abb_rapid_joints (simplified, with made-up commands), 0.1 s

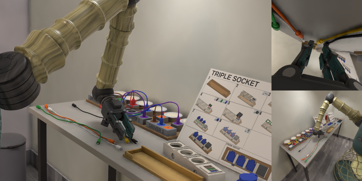R joints 124 18 15 110 -58 -92 1, 547 -375 881, -59 -68 -43, 75 -66 2, 28. Torso joints 601. Camera -924 -935 1422, 91 33 -24, 35 -94 4
MoveAbsJ [124.0,18.2,15.4,109.7,-58.3,-92.2,0.9], v10, fine, tool0;
g_MoveTo 28.0;
Set_torso [600.9];

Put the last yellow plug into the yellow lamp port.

! wait
